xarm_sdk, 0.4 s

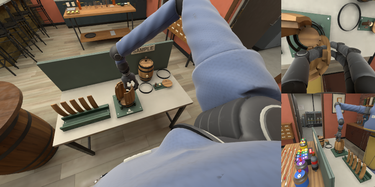R 682 -285 199, -5 -21 -98, -19 -96 22, 4, tips 0 -14 176, 15 13 178, -15 13 178. Base. Camera 123 -44 891, 54 -31 -79, -50 -87 0
arm.set_servo_cartesian([682.3, -284.7, 198.6, 167.6, 0.2, -11.3])
arm.set_gripper_position(23)
arm.move_thumb(0.0, -13.5, 175.6)
arm.move_index(15.2, 13.2, 178.0)
arm.move_middle(-15.2, 12.9, 177.7)
base.move(0.0, 0.0, 0.0)

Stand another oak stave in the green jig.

arm.set_servo_cartesian([682.4, -285.2, 196.2, 167.6, 0.2, -11.3])
arm.set_gripper_position(58)
arm.move_thumb(0.0, -16.1, 175.6)
arm.move_index(15.2, 15.7, 177.9)
arm.move_middle(-15.2, 16.3, 177.8)
